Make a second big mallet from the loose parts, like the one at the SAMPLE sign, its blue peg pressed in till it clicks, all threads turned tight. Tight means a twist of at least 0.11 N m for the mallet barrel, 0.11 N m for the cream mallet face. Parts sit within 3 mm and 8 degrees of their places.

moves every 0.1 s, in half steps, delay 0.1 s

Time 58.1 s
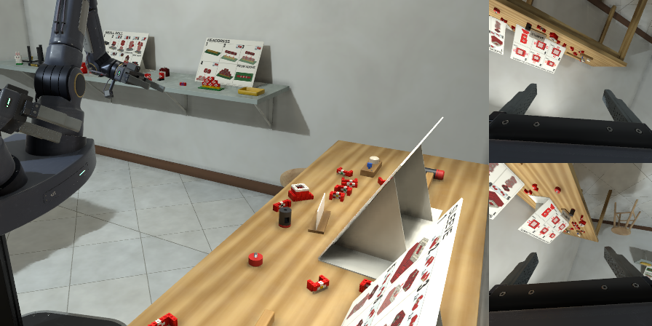C521 R418563454578547542439541568110e324485464 L425580632590531469523527593110e374492615

hold
R500500498 B502502499
B508506495
L502500500 B516513489
B525519484
B533525480
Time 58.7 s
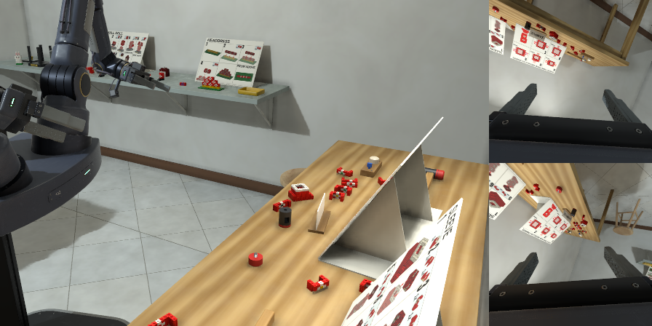C521 R422563455579546539441541570110e329485468 L435579633589531466526527593110e384492618

B540530475
B545534471
R502500501 B549537469
B553540467
B556542465
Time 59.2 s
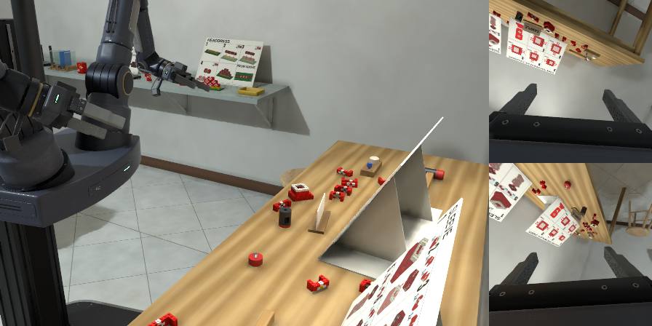C521 R442563461583547531449541576110e350485483 L473580637585531457535527589110e420492626

B558543464
B556541465
B554540466
B550538468
B546534471
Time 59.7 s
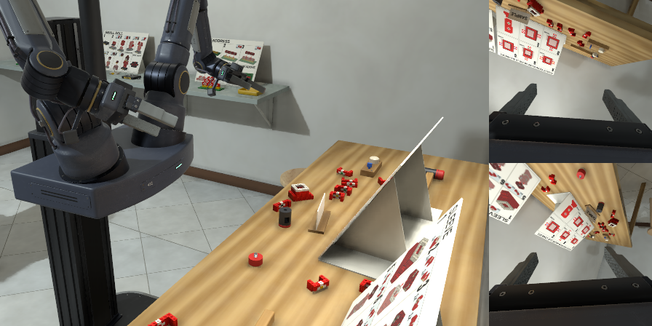C521 R466563465586547520459541581110e377485499 L519580635579531447546528584110e465492632

B540530474
B534526478
B527521483
B519515488
B510508494
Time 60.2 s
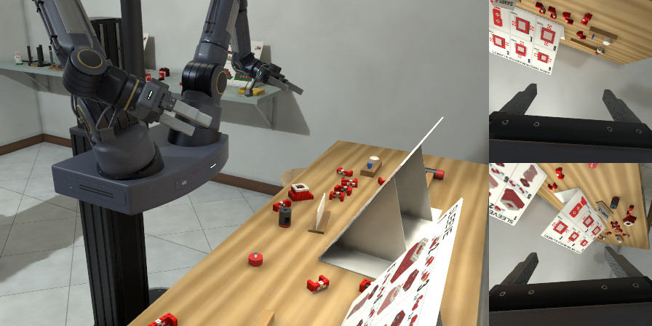C521 R480563465587547514465541584110e393485506 L545580631575531441552528581110e491492632

hold
hold
hold
hold
hold
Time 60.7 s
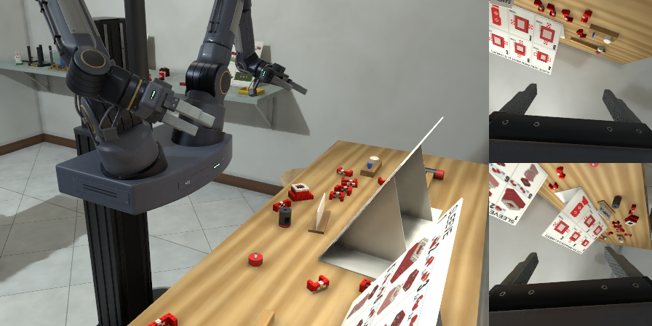C521 R480563465587547514465541584110e394485506 L546580631575531441553527581110e492492632

hold
hold
L504512472504508510460
L510526440505516520460
L516538408508524528460
L518546392508528532460
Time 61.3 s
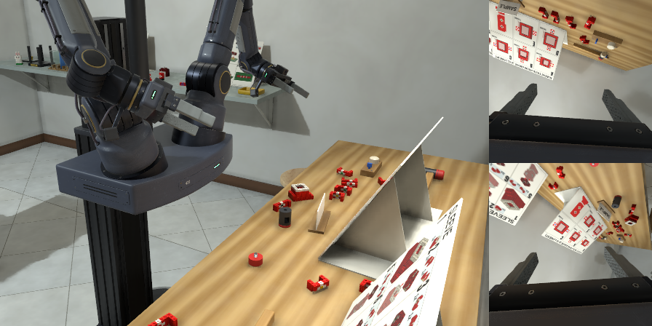C521 R480563466587547514465541584110e394485506 L547583623567539436556531577095e492490629

L517548383506532536473
L517548383506534536500
L513548381505536535500
L508546384507534531500
L495544383518534524500
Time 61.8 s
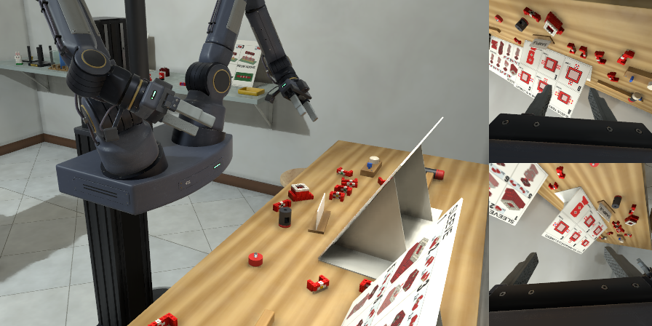C521 R480563465587547514465541584110e394485506 L552596592530558424565546560060e501494630

L482542384527536516500
L469540385535538511500
L460538391538538507500
L459536396536538506500
L459534396535540507500
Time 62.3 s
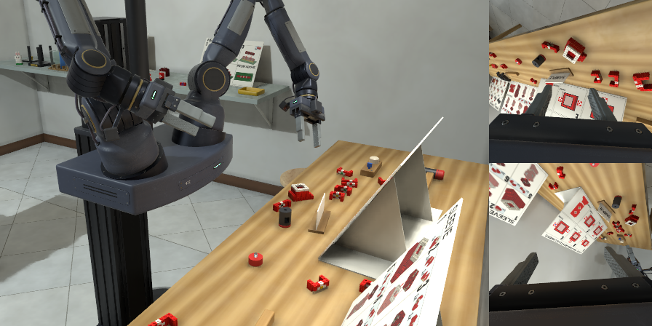C521 R480563465587547514465541584110e394485506 L545608562497579439578540548060e514496620

L459532396534542502500
L458534394533544496500
L457534393533548484500e528506360
L457532393532550473500e502502344
L458530394532552468500e470500330
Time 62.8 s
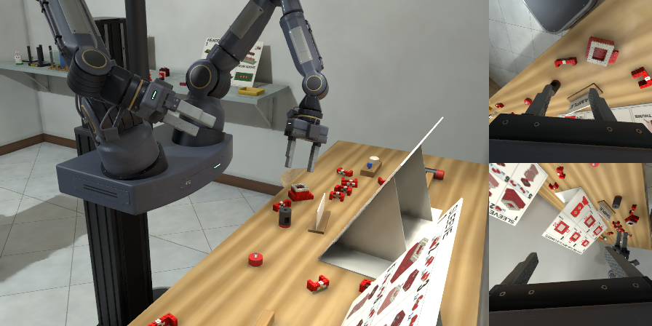C521 R480564465587547513465541584110e394485506 L535617535483594471594525523060e524498587

L458528399530552469500
L465524413528546473500
L472518433522536479500
L483510461514522489500
hold
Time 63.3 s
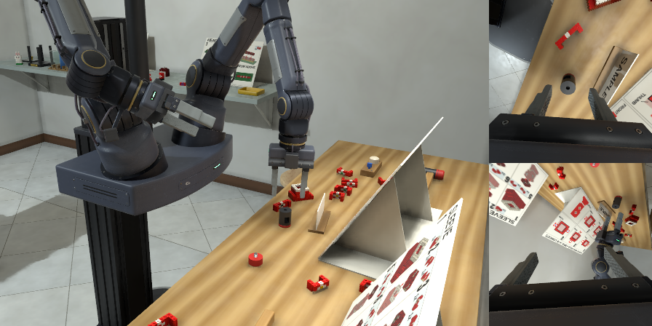C521 R480564465587547514465541584110e394485506 L527624512499600499599501487060e511501554

hold
hold
hold
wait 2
L498498504
hold
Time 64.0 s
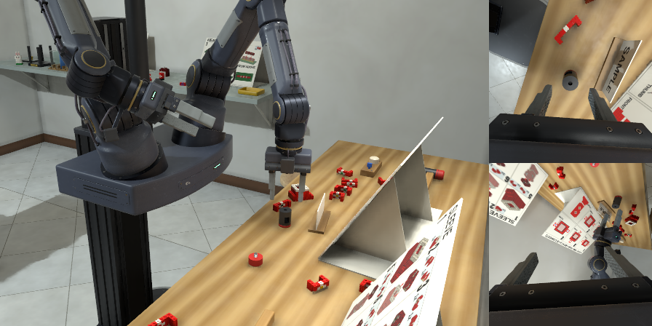C521 R480564465587547514465541584110e394485506 L527624512500600500599500486060e511501554

hold
hold
L499522503499486498496
L499544503499474498500
L498550504500472500500e491526456
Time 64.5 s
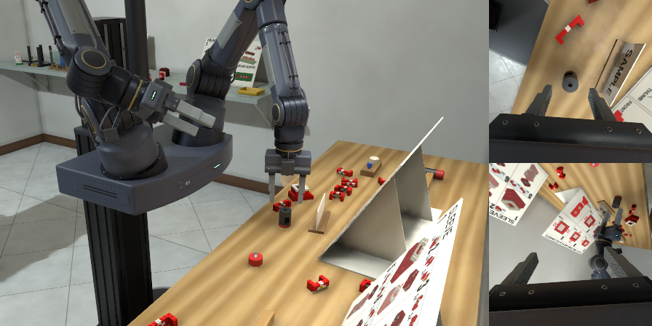C521 R480564465587547514465541584110e394485506 L527629512500600500600500495056e511503550

L499540503500474500500e486522459
L499530503499480498500e487518468
L499524503499484498500e491516475
L499516503e495510484
L501504502
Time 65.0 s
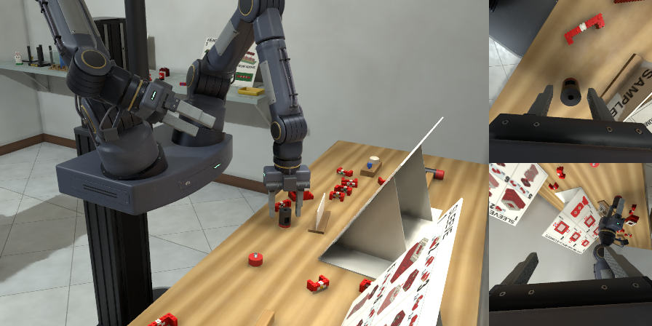C521 R480564465587547514465541584110e394485506 L527637512501600500599499512056e509508542

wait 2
L498498501500500500460
L498498501500500500460
L498500501500500500460
L499500503500500500460
L499498503500500500462
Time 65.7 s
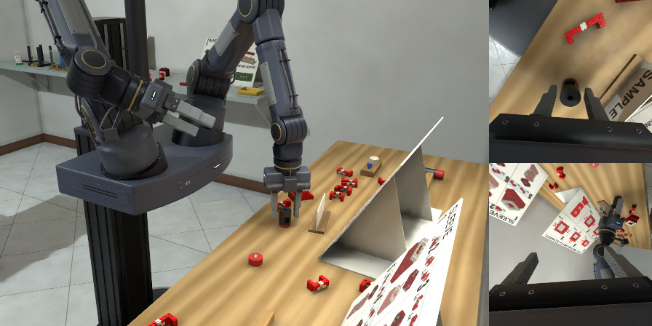C521 R480564465587547514465541584110e394485506 L527637512500600500599499512032e508508542

L499498503
hold
hold
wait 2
L498486501
L498472501
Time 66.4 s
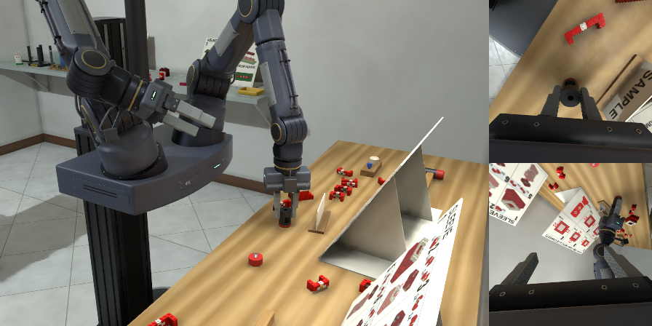C521 R480564465587547514465541584110e394485506 L527636512500600500599500512031e508507543

L496460498e475474513
L493454488e469474510
L476454458500504500500e459482495
L460464428500506500500e445496473
L446478406500508500500e441514454
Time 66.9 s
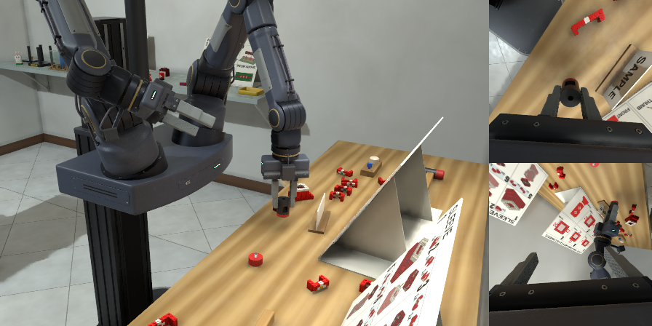C521 R480563465587547514465541584110e394485506 L522626504500600500600500509031e499503542

L446492402500508500500
L445500400498508501500e451534448
L447502403498506501500e449540449
L454502415498506501500e459538457
L465500437498506501500
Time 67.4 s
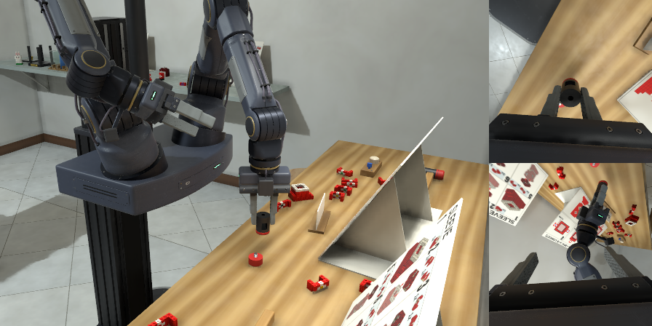C521 R480564465587547514465541584110e394486506 L509625478500600500600500503031e486512529

L480498468
hold
hold
hold
L501500502
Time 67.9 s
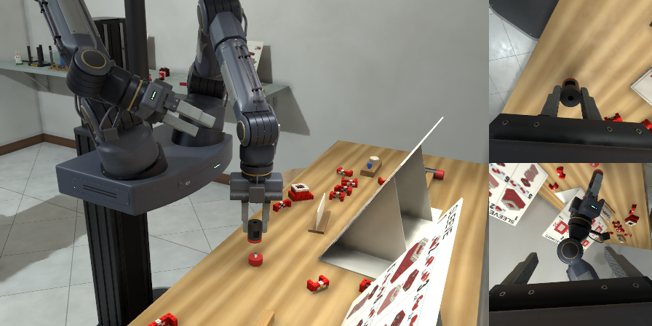C521 R480564465587547514465541584110e394485506 L506625474500600500600500501031e484513527

hold
L501500497499496498500
L500502486499490498500
L502506477502486499500e483524480
L503508475502484499500e481528477
L502510480500488500500e481524481
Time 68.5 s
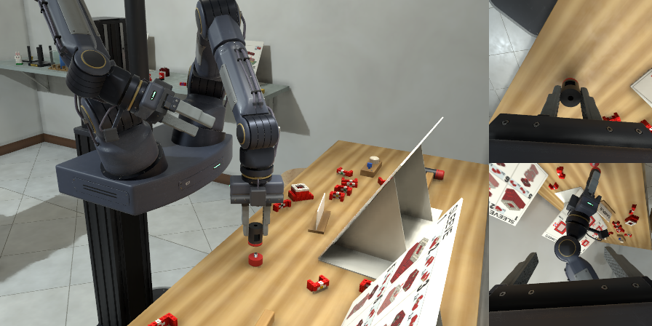C521 R480564465587547514465541584110e394485506 L507627470500600500600500509031e482518524

L501512490e487518487
L499512498e490512492
L499506503499498498500e495506496
L499500503e497502499
hold
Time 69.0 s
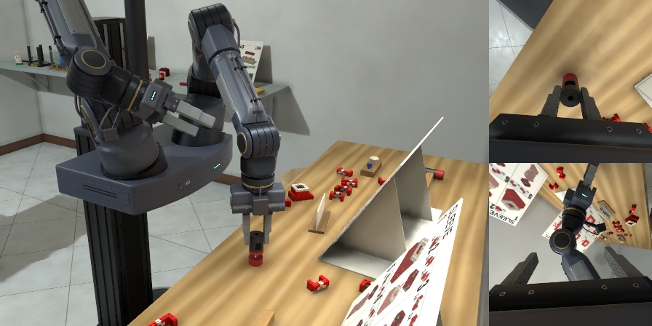C521 R480564465587547514465541584110e394486506 L507629468501600500599499514031e480520522

hold
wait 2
L499500503
L498502504
L498506504
L499508503
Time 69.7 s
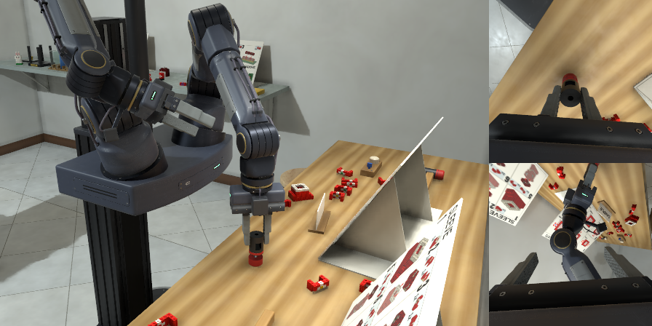C521 R480564465587547514465541584110e394486506 L507630468501600500599499514031e480521522

L499510503
L498510501
L499510503
L499498503
hold
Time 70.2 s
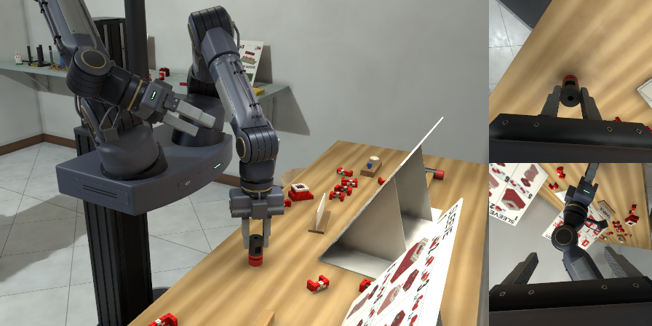C521 R480563465587547514465541584110e394486506 L507632468501600500599499514031e480522521

hold
hold
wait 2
L499498503500504500500
L499502503500536500500
L501508502500574500500
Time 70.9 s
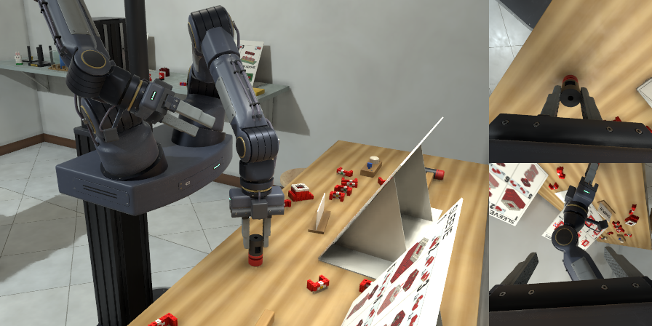C521 R480564465587547514465541584110e394486506 L507632468501600500600499510031e481521521

L501512502500592500500
L501512502500600500500
L501510502500600500500
L501510502500598500500
L499510503500598500500
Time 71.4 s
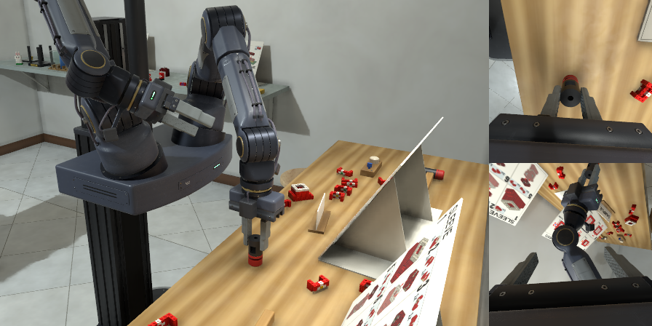C521 R480564465587547514465541584110e394486506 L507632468500600500574500433031e489521523

L499510503500600500500
L499508503500598500500
L502508503500600500500
L502508503500600500500
L500508504502600499500
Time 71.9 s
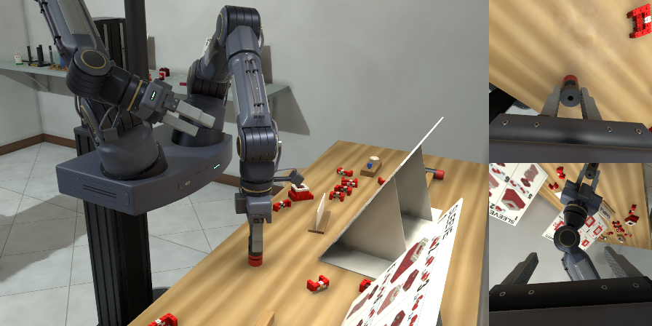C521 R480564465587547514465541584110e394486506 L507632468500600500494500400031e499521526

L499508503502598499500
L499508503500600500500
L500508504500602500500
L500508504500600500500
L500508504502600499500
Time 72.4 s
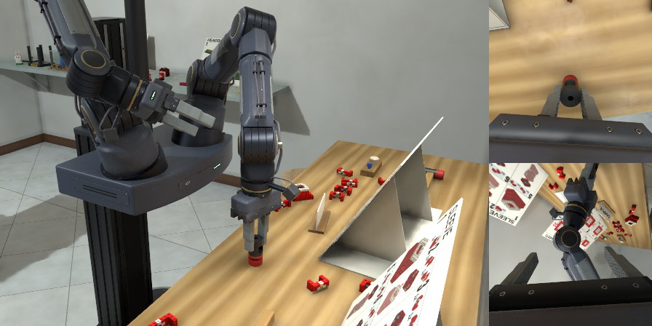C521 R480564465587547514465541584110e394486506 L507632468500600500418500442031e507523528

L499508503502598499500
L500510504500598500500
L500510504500598500500
L500510504500600500500
L499510503502600499500
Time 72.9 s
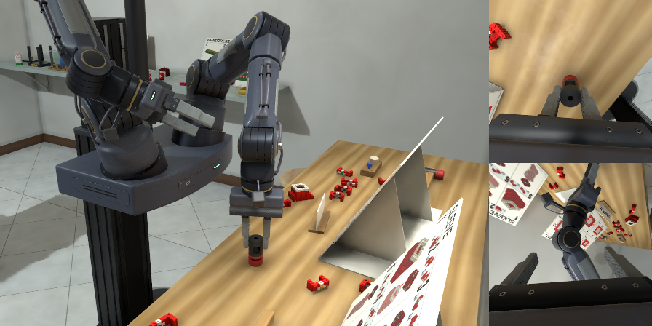C521 R480563465587547514465541584110e394486506 L507632468500600500404500526031e514527530

L499510503502600499500
L500510504499598498500
L500510504500598500500
L500510504500600500500
L500512504500600500500
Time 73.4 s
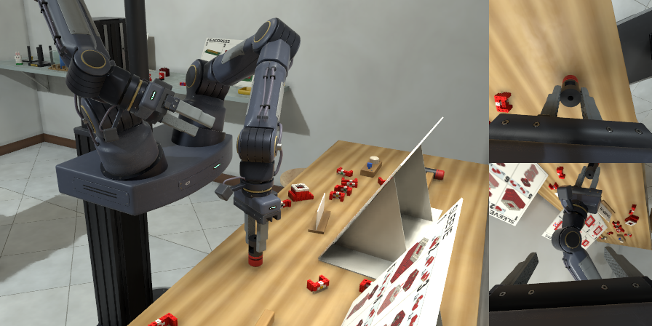C521 R480564465587547514465541584110e394486506 L507632468500600500461500592031e520531532

L500512504500598500500
L499512503500600500500
L499512503500598500500
L499512503500600500500
L499512503500600500500
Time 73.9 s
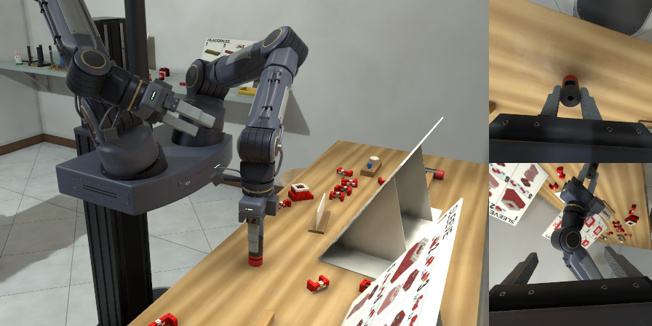C521 R480563465587547514465541584110e394486506 L507632467500600500546500589031e524536534

L500512504500600500500
L500512504500600500500
L500510504500600500500
L500512504500600500500
L500512504502590499500
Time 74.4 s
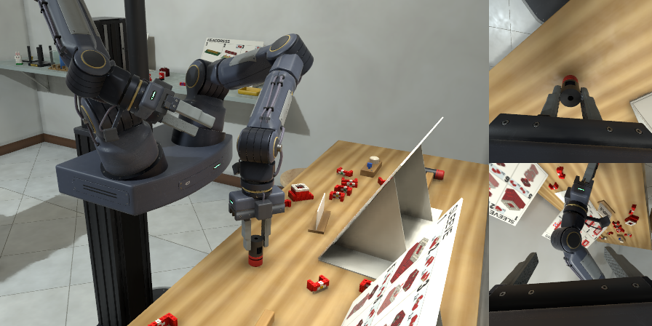C521 R480564465587547514465541584110e394486506 L507632467500600500598500520031e528540535

L500512504502556499500
L500512504500520500500
hold
hold
R504502507494494499460 L499480503500474500500
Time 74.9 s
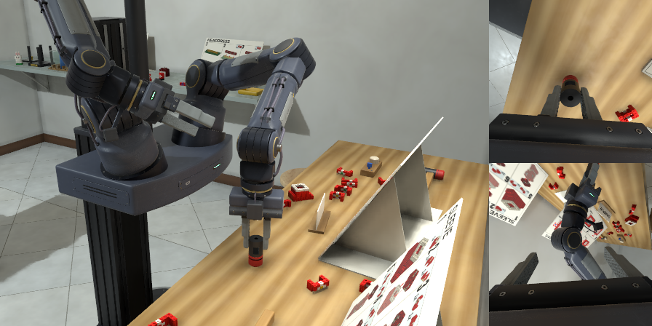C521 R480563465587547514465541584110e394486506 L507632467500600499599500486031e529541535

R511506510487486498460 L500450504500444500500
R513508513482482497460 L503436508496416505500
R514510515479478497500 L506448517490398511500
R519512519475474494500 L510466524486388516500e521456548
R523514518472470494462 L511478526487386520500
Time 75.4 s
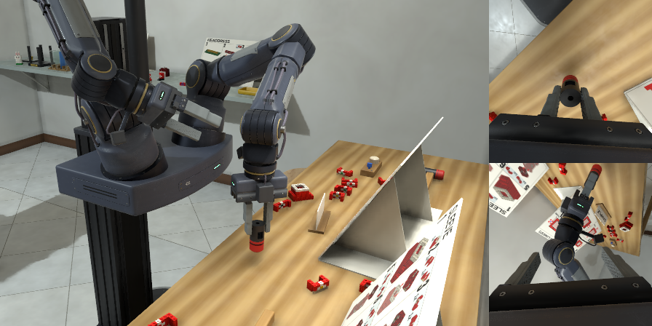C521 R483566467586547520454552572087e396485499 L508621469497600494587505549031e530529543

R523516518471468492500 L512486528489388524500
R522516520470468490500 L512486528491388527500
R523516521469468489500 L512486528492388533500
R523516521471468487500 L511484526494392536500
R523516521472466485500 L514484527497392540500
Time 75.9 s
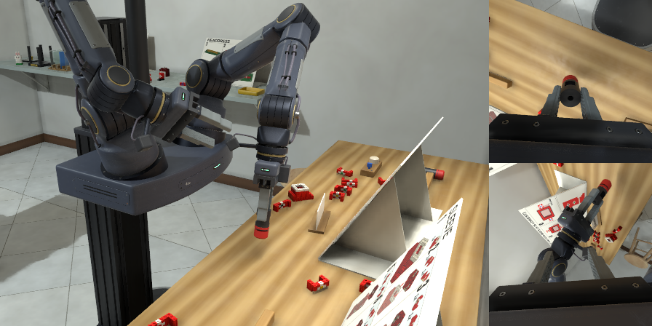C521 R490570472582547532444572540057e403485487 L511617476487596477501523597031e533519556

R522516520473468484500 L512484528500394542500
R523516518473468484500 L512486528504394547500
R523514521472468482500 L511486526503398550500
R524514520473468479500 L514484527505398553500
R523514521475470478500 L512484528507402557500
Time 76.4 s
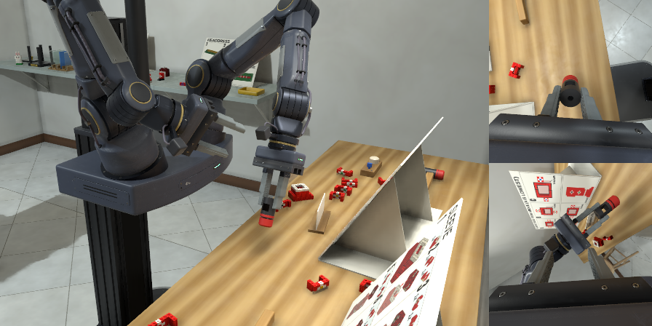C521 R496575477578544545450586503057e414486476 L515614482478589460415502552031e533512568

R522516520475470478500 L511484526508404561500
R522516520474472476500 L512484528510406565500
R523514518475472475500 L512482528512410568500
R523514518477472474500 L512484528514412571500
R523514518478472472500 L512484528516414575500
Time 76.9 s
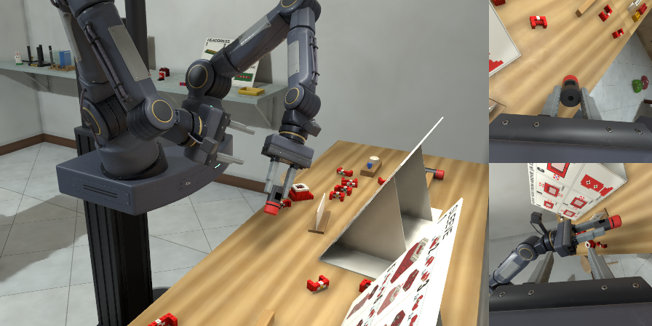C521 R502579481573539556472592472057e424489466 L518610489470578446420448470031e537512582

R522514520478472472500 L511484526517418577500
R522514520478474472500 L511482526519422580500
R522514520478474469500 L512482528520424582500
R523516518480474468500 L512482528522426585500
R522516517479476466500 L512482528524430588500
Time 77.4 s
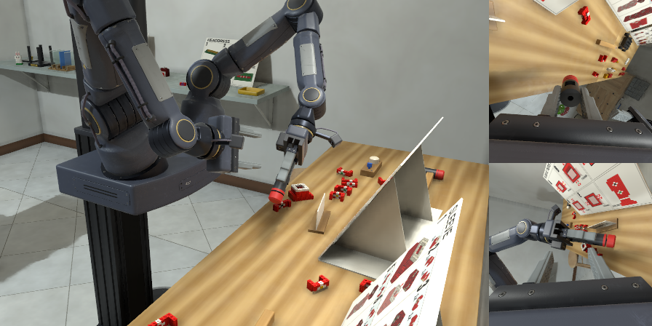C521 R509583486567532567507587451057e435496457 L522605496463565433509431428031e541515594

R522514517479478466500 L512482528524434591500
R521512518481478465500 L512482528526438590500
R522514520482478464500 L512484528528442594500
R522514517482480464500 L512484528529446595500
R522512517484482463500 L514482527530450597500
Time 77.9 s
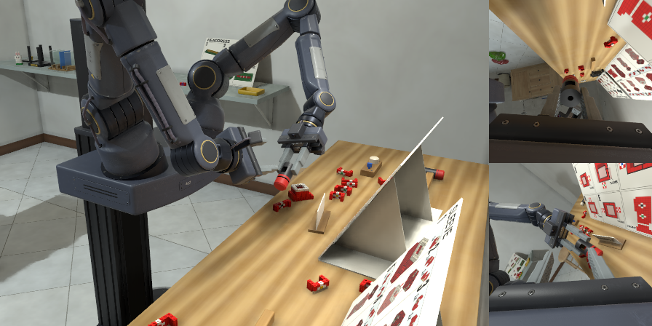C521 R515587491562524575544569443057e444504450 L526601503457548423585492448031e540515600

R521512518484482463500 L512482528529454600500e503506512
R522512520485482460500 L512482528531456603500e505510511
R520510521485484460500 L512482528533462602500
R518510522485484457500 L514480529535466605500
R517506523485486457500 L514482529533470606500
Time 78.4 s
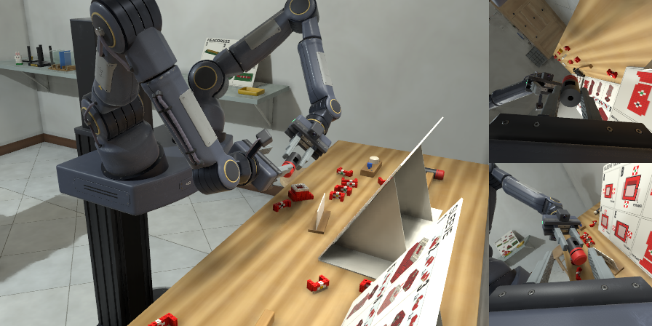C521 R521590495556514582573540444057e452514444 L530596510454529416563578492031e540516602

R516502525486488459500 L514482529533476606500
R514498529487490461500 L514482529533480606500
R510496527489490464500 L514482529536484607500
R509496522493492469500 L512482528534488604500
R507496519495494473500 L510484524530494590500
